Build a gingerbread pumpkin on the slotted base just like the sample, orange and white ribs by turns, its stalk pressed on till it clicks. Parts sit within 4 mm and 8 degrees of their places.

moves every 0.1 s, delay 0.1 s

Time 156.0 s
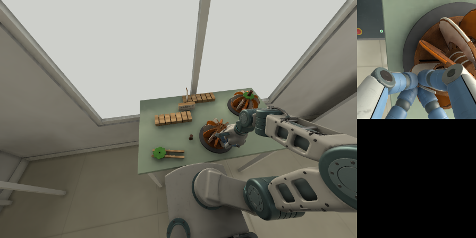C553 R569655326498600509557493582004t500491657i515500657m500514657r489500657e575549261

hold
hold
hold
R498502501500500499500
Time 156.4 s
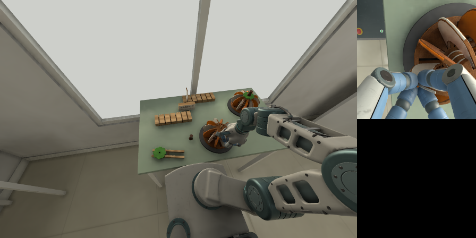C553 R569654326498600509557493582004t500491657i515500657m500514657r489500657e576549260

R497505501500499498500
R497506501
R499505500500500499500
R500505499
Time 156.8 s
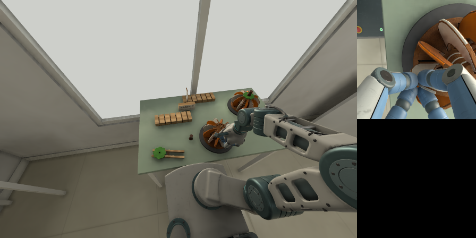C553 R568655326500600509556492583004t500491657i515500657m500514657r489500657e576549261

R500506500
R500504500
hold
hold
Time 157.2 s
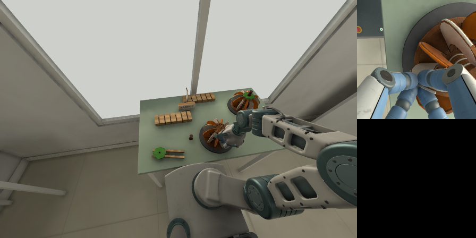C553 R568657326500600509556492582004t500491657i515500657m500514657r489500657e576549263

hold
hold
R500501500
R500503500t500504498i495500497m500495498r506500497
Rt500501499i498500499m500498499r502500499
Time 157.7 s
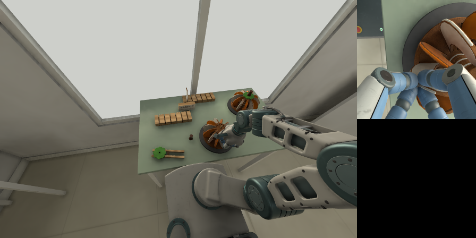C553 R568658326500600509556492582004t500491657i515500657m500514657r489500657e576549263

Rt500499500i501500500m500501500r499500500
Rt500497500i503500500m500503500r497500500
Rt500495500i505500500m500505500r495500500
Rt500491500i509500500m500510500r491500500
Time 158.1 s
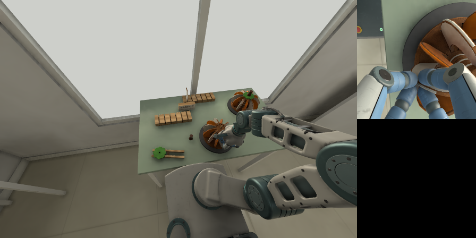C553 R568658326500600509556492582009t500488657i517500657m500516657r487500658e575549263

Rt500492500
Ri502500500m500502500r495500500
R500498500i498500500
R500486501t500499500i497500500
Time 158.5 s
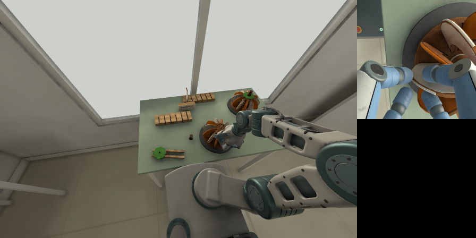C553 R568658326500600509556492582024t500480657i524500657m500523657r479500658e575549263

R499473502i498500500e499500483
R497460506e499500483
R493457513t500499500i501500500r499500499
R484471533i501500500m500501500
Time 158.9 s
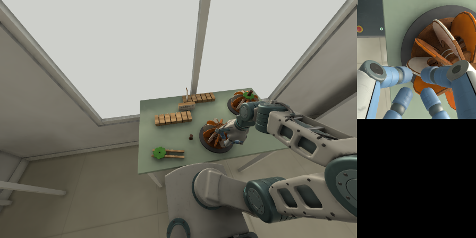C553 R567645328500600510556492582023t500479657i521500657m500521657r479500658e575549258

R476489551r499500500
R471499560499501500500
R470501561500501501500
R470501560
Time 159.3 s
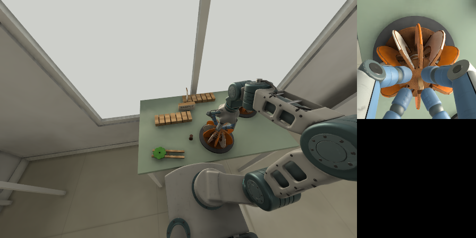C553 R557640348500600508557493582025t500478657i522500657m500522657r478500658e575550274

R471501561
R471501561
R470501561e480518556
R470501561502501500500
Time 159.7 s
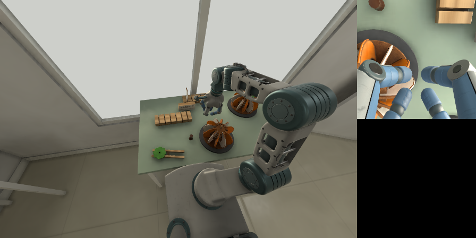C553 R545640373499600508557494582025t500478657i522500657m500522657r478500658e569553300

R471501560
R470500561
R470501561501500501500
R470501561
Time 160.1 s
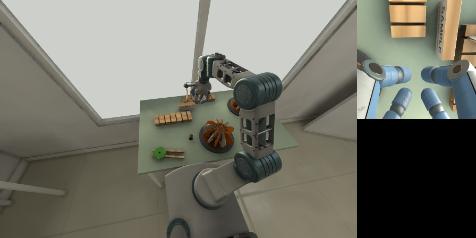C553 R532640398499600509557493582025t500478657i522500657m500522657r478500658e559562323

R472502560
R473506557
R476511550e473530544
R485520531
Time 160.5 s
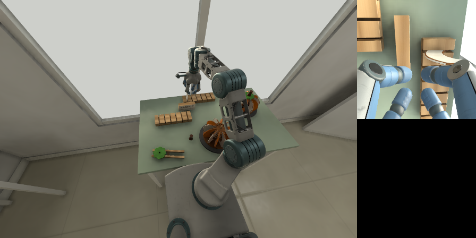C553 R521642422498600509557494582025t500478657i522500657m500522657r478500658e548572346

R495525511502501500500
R501518501
hold
hold
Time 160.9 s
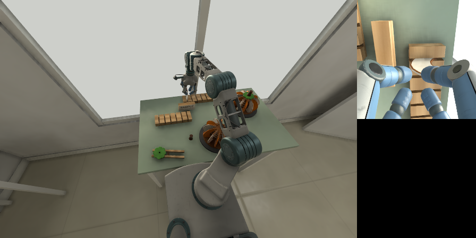C553 R518650428499599510558493581025t500478657i522500657m500522657r478500658e543579354

hold
hold
hold
R500510500
R500519500t500504500i495500500m500496500r505500500
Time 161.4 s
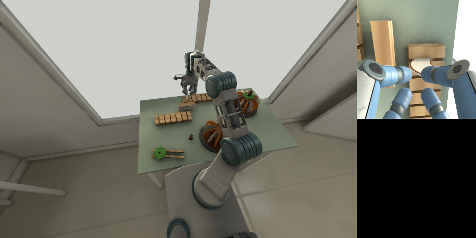C553 R518650428499599510558493581025t500478657i522500657m500522657r478500658e543579353

R501522500
R500517501t500505500i495500500m500496500r506500500
R500510500t500505500i495500500m500496500r506500500
Rt500505500i495500500m500496500r506500500
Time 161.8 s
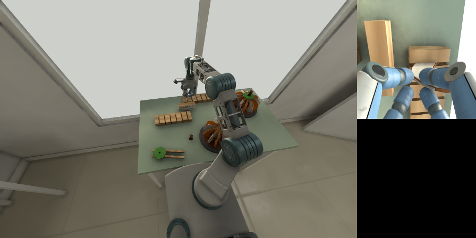C553 R518658428499599510558493581018t500482657i518500657m500519657r482500658e543581354

Rt500505500i495500500m500496500r506500500
Rt500505500i500500499m500501500r506500500
R500500500t500505500i501500500m500501500r506500500
Rt500505500r506500500
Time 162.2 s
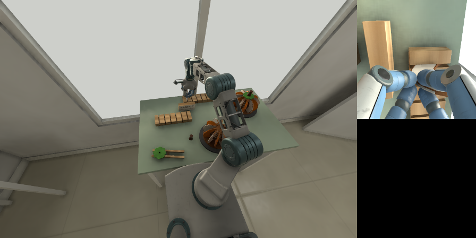C553 R518659428499599510558493581010t500488658i515500658m500517658r488500658e543582354

Ri499500500m500499500r504500499
Rt500504497i494500497m500494497r507500495
Rm500494498r507500495
R500498500t500505497i493500497m500493497r509500495
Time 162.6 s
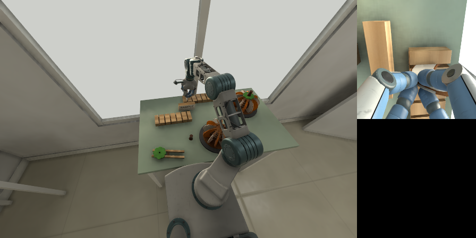C553 R518659428499599510558493581008t500489658i515500657m500516657r490500659e543582354

R500488500m500494498
R500476500r508500497
R500465500t500504498i494500498
R502459497499498500500t500506497i492500497m500493497r510500495e501490496
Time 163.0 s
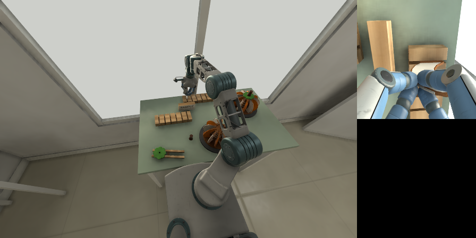C553 R518652428498599510558492581007t500490658i514500657m500516657r490500659e543580354

R513462484499492500500t500507497i491500496m500491496r511500494e513486485
R527469470499486500500r512500494
R537479458500483500500
R540488453500483500500
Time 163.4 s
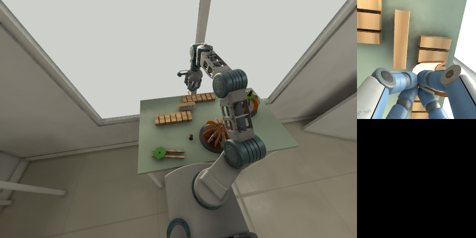C553 R525637420497599510547493588006t500490658i514500658m500515657r490500659e549573347

R541493451499483500500
R541493450499482500500
R541494450499482500500
R541494450498483500500
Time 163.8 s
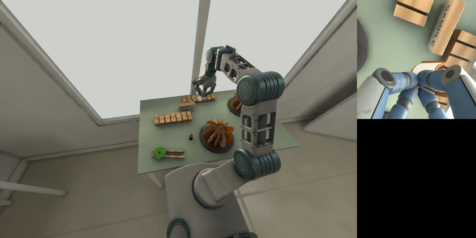C553 R542634399495599509523492597006t500490658i514500658m500515657r490500659e563563327

R542494450498483500500
R542494450499482500500
R542493450499482500500
R541493451499483500500
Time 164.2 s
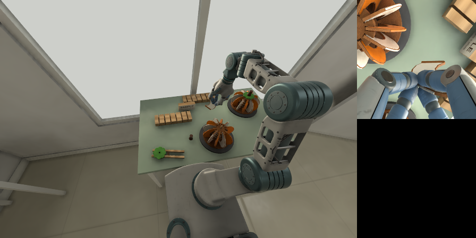C553 R560631379493600507498493600006t500490658i514500658m500515657r490500659e573556306

R541494451499483500500
R541494450499483500500
R541493451499483499500
R541494452498484499500
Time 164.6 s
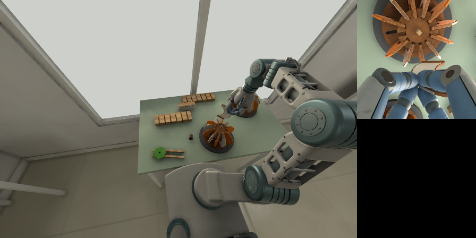C553 R577628358492600505474493596006t500490658i514500658m500515657r490500659e578551286

R537500455498487500500
R531509461499491500500
R516524476
R502536491e501504499
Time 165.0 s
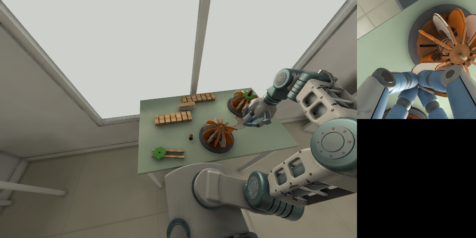C553 R591630341491600503458493590006t500490658i514500658m500515657r490500659e579550272

R494542501e501506510
R492542502e501506513
R493537503
R494531503
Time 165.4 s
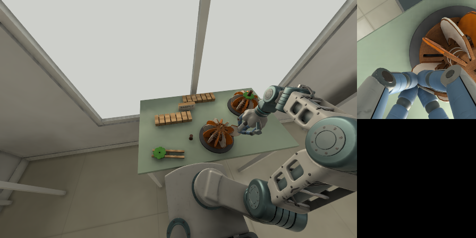C553 R589647340491600502458494590006t500490658i514500658m500515657r490500659e580552274

R496518501
hold
hold
hold
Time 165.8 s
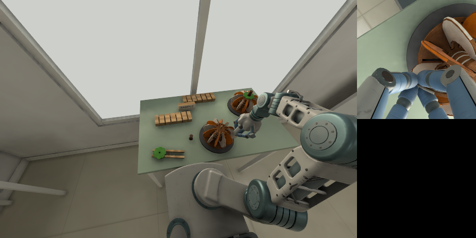C553 R588653341492600502458494590006t500490658i514500658m500515657r490500659e580553278

hold
R496501502500500498500
R493503503499500496500
R494504503
R498504501
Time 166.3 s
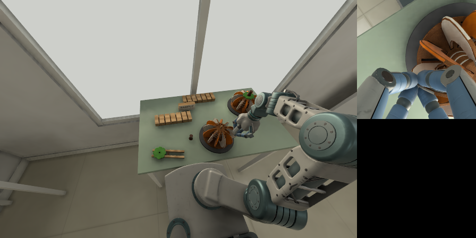C553 R587654341494600502458496590006t500490658i514500658m500515657r490500659e579553278

R500505499
R500506499
R500505500
hold
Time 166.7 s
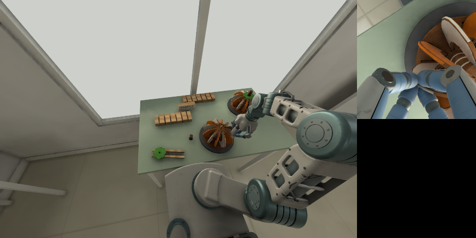C553 R586656341495600502458497591006t500490658i514500658m500515657r490500659e579553280

hold
hold
R500502500
R500504500r511500495
Rt500502498i495500497m500495498r506500496
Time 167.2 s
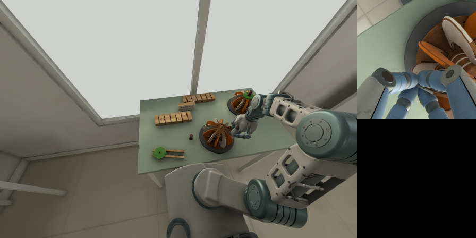C553 R586657341495600502458496591006t500490658i514500658m500515657r490500659e579554280

Rt500495499i502500499m500502499r496500498
Rt500490499i507500500m500506500r489500498
Rt500490500i507500500m500506500r489500499
Ri507500500m500505500r492500500
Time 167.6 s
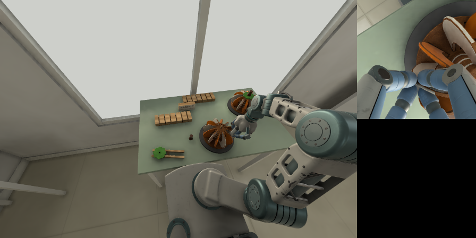C553 R586658341495600502458496591013t500486657i516500657m500517657r487500657e579554280

Ri503500500m500502500
Ri501500500
R500498500
R498487500
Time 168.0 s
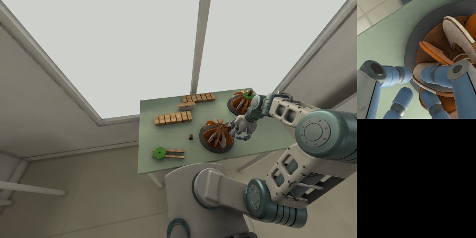C553 R586658341495600502458496591024t500479658i522500657m500522657r479500657e579554280

R495473499
R485460498
R474454495499499500500t500494500i505500500m500506500r494500500
R460457493499497500500t500482500i517500500m500518500r482500500
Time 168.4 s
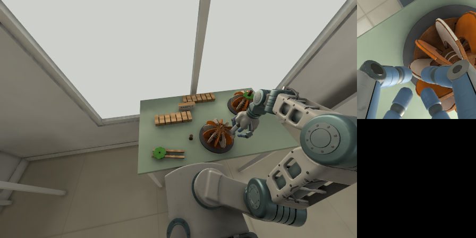C553 R584648341495600502458496591024t500479658i522500657m500522657r479500657e578552275

R449464491499496500500t500471500i529500500m500529500r471500500
R441477489499495499500t500470500i531500500m500530500r469500500
R436490489499495499500e495500495
R434498488499495500500e496500504
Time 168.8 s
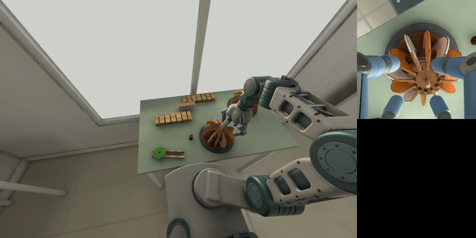C553 R564633337496600501453497588075t500452658i546500658m500546658r454500658e576549267

R432500487500495501500m500505500e502499514
R433501488500495500500e507499526
R433501489499496500500e504500537
R433500488499495500500e497500545
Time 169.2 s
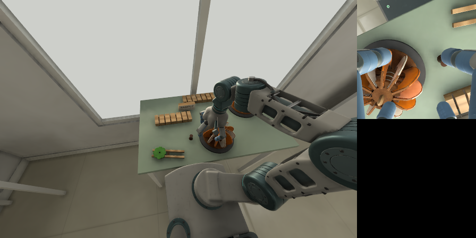C553 R537632332498600501447498585095t500442658i557500657m500557657r443500658e576549272

R433500488499495500500e486500547
R433501488499495500500e475500546
R433502487500495500500
R435510488500495500500
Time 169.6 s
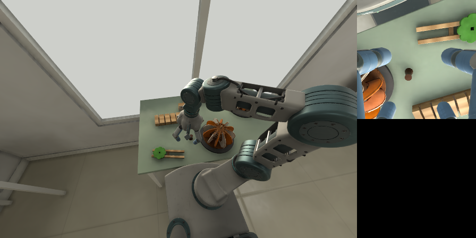C553 R509632327499600500442499581096t500442658i557500657m500557658r443500658e570549292

R439521489500495500500e450503531
R449536491500495501500
R460550494500495501500
R471558494500495500500
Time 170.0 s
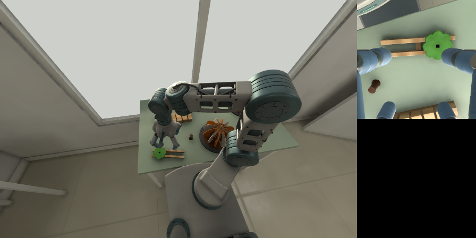C553 R484640322500600500436500577096t500442658i557500657m500557658r443500658e551551304

R476558496500495500500
R481550498
R487537498
R494520499
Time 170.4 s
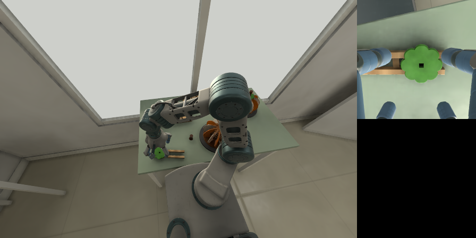C553 R474663320501600500432501573096t500442658i557500657m500557658r443500658e531556309

hold
hold
hold
hold
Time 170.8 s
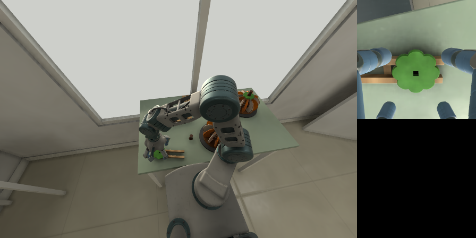C553 R472668320500600500432500573096t500442658i557500657m500557658r443500658e527558310

R500510500
R501519500t500505500i495500500m500495500r505500500
R501523501499500501500
R500519501t500505500i495500500m500495500r505500500
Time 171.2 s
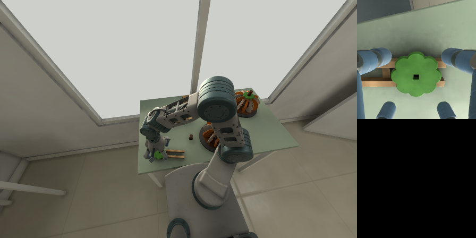C553 R472672320500600500432500573095t500443658i557500657m500557658r443500658e525559310

R500512500t500505500i495500500m500495500r505500500e495507500
Rt500505500i495500500m500495500r505500500
Rt500505500i495500500m500495500r505500500
Rt500505500i495500500m500495500r505500500
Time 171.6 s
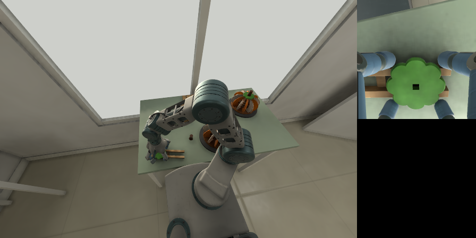C553 R472677320499600500432500573082t500450658i551500658m500551658r449500658e523561311

Rt500506500i495500500m500495500r505500500
Rt500506500i495500500m500495500r506500500
Rt500501500i495500500m500499500r501500500
R501498500t500504499i494500499m500494499r506500499
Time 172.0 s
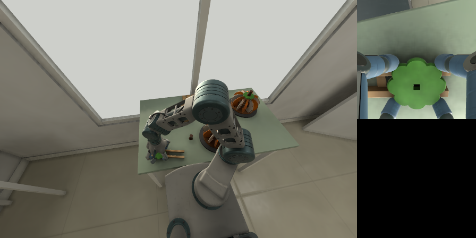C553 R472677320499600500432500573073t500455658i546500658m500547658r454500658e523561311

R503488501t500508497i489500497m500487497r512500497
R508478503t500512496i484500495m500482495r518500495
R522474507500499500500t500511497
R537475512
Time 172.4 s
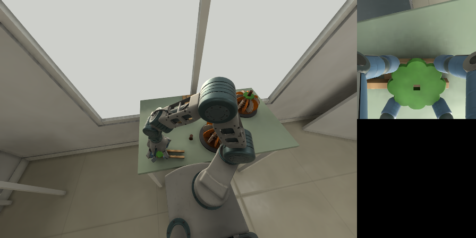C553 R474671321499600500431499573070t500456657i544500657m500546658r455500658e527559310

R551477516500497499500i485500496
R557479518500496499500
R560481519500496499500
R561481519500496499500
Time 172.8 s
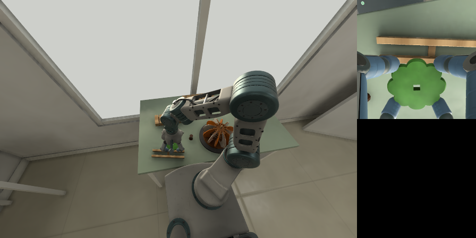C553 R495662327499600500428500570070t500456657i544500657m500546657r455500657e546552307

R561480519500495499500
R560480519500495499500
R560481519500496499500
R561481520500496499500
